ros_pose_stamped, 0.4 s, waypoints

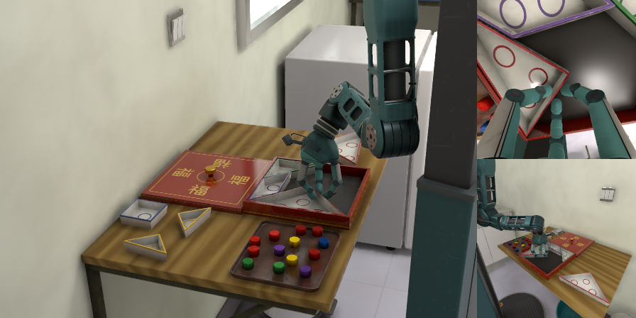R 251 -56 34, 0 0 -100, -46 -89 0, 18, tips 0 -18 152, 15 9 152, -15 9 152. Base. Camera -495 1176 820, 57 -70 -43, -79 -61 -4
pose: {position: {x: 0.2506, y: -0.0559, z: 0.0344}, orientation: {x: -0.972, y: 0.235, z: -0.002, w: 0.001}}
gripper: {position: 0.0185}
thumb: {thumb_x: 0.0000, thumb_y: -0.0177, thumb_z: 0.1520}
index: {index_x: 0.0149, index_y: 0.0086, index_z: 0.1524}
middle: {middle_x: -0.0153, middle_y: 0.0089, middle_z: 0.1521}
base: {forward: 0.0000, left: 0.0000, turn_left: 0.000}

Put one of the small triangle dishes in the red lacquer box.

pose: {position: {x: 0.2738, y: -0.0298, z: 0.0767}, orientation: {x: -0.987, y: 0.161, z: 0.000, w: -0.002}}
gripper: {position: 0.0229}
thumb: {thumb_x: 0.0000, thumb_y: -0.0196, thumb_z: 0.1520}
index: {index_x: 0.0174, index_y: 0.0103, index_z: 0.1524}
middle: {middle_x: -0.0171, middle_y: 0.0097, middle_z: 0.1521}
